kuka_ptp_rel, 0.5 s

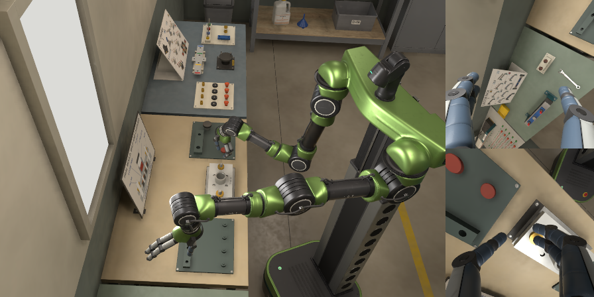R joints 39 1 111 -18 -77 -151, 398 -521 970, 0 2 -100, -35 94 2, 43, tips 0 -30 145, 12 29 146, -12 30 147. L joints -4 92 12 3 -115 4, 845 160 1351, 49 -4 -87, -87 -1 -49, 126, tips 0 75 145, 12 -74 147, -12 -74 147. Torso joints 737. Base. Camera 972 828 2561, -27 -63 -73, -93 35 4

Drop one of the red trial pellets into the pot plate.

R: PTP_REL {A1 10.11, A2 2.37, A3 -10.95, A4 3.57, A5 11.05, A6 -5.02}
R: GRIP(42.8)
